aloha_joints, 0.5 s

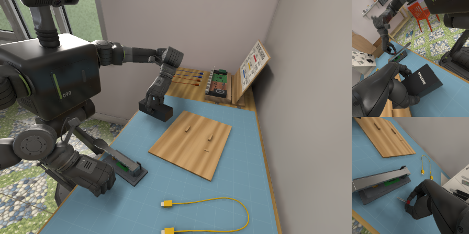R joints 82 72 -75 131 -120 64 -136, 440 -229 18, 0 0 -100, 94 34 0, 1, tips 16 35 123, 16 58 124, 7 44 64, -10 41 57, -22 41 52. L joints 84 52 -63 113 111 -78 -39, 405 134 82, 0 0 -100, 16 99 0, 51, tips 15 -11 125, 24 -78 125, 6 -78 126, -10 -43 56, -22 -42 51. Torso joints 184. Base. Camera 725 -391 495, -30 73 -61, 91 42 5
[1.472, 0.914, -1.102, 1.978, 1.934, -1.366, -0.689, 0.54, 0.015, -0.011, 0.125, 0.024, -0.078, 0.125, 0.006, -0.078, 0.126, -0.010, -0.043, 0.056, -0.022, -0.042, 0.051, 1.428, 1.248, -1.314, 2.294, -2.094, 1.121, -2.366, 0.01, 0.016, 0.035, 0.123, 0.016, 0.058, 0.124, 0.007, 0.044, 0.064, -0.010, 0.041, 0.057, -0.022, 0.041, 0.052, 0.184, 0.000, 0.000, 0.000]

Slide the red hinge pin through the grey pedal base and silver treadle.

[1.471, 0.914, -1.103, 1.978, 1.933, -1.365, -0.689, 0.38, 0.020, -0.055, 0.112, 0.022, -0.054, 0.120, 0.005, -0.057, 0.120, -0.010, -0.044, 0.056, -0.021, -0.042, 0.051, 1.515, 1.050, -1.295, 2.238, -2.192, 1.449, -1.831, 0.00, 0.016, 0.043, 0.121, 0.018, 0.050, 0.122, 0.007, 0.045, 0.062, -0.010, 0.044, 0.056, -0.021, 0.041, 0.051, 0.185, 0.000, 0.000, 0.000]
